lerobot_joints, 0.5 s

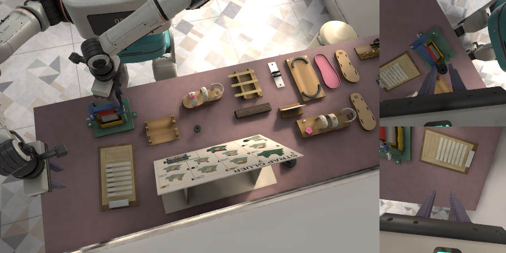R joints 112 27 -105 55 -72 97 -68, 591 -249 163, 0 0 -100, 100 9 0, 42. L joints 139 -3 -116 97 -39 66 146, 337 -63 138, 0 0 -100, -94 35 0, 34. Torso joints 231. Base. Camera 776 85 999, -32 9 -94, 16 99 4
{"right_j1.pos": 111.7, "right_j2.pos": 27.2, "right_j3.pos": -104.5, "right_j4.pos": 55.3, "right_j5.pos": -71.9, "right_j6.pos": 97.3, "right_j7.pos": -68.5, "right_grip.pos": 33, "left_j1.pos": 139.4, "left_j2.pos": -3.1, "left_j3.pos": -115.6, "left_j4.pos": 96.6, "left_j5.pos": -38.6, "left_j6.pos": 66.2, "left_j7.pos": 145.7, "left_grip.pos": 26, "t1.pos": 230.5, "forward.pos": 0.0, "left.pos": 0.0, "turn_left.pos": 0.0}

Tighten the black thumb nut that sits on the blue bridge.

{"right_j1.pos": 111.8, "right_j2.pos": 27.1, "right_j3.pos": -104.5, "right_j4.pos": 55.2, "right_j5.pos": -71.9, "right_j6.pos": 97.4, "right_j7.pos": -68.5, "right_grip.pos": 33, "left_j1.pos": 130.3, "left_j2.pos": 0.5, "left_j3.pos": -106.8, "left_j4.pos": 96.6, "left_j5.pos": -49.8, "left_j6.pos": 73.3, "left_j7.pos": 99.1, "left_grip.pos": 16, "t1.pos": 229.8, "forward.pos": 0.0, "left.pos": 0.0, "turn_left.pos": 0.0}
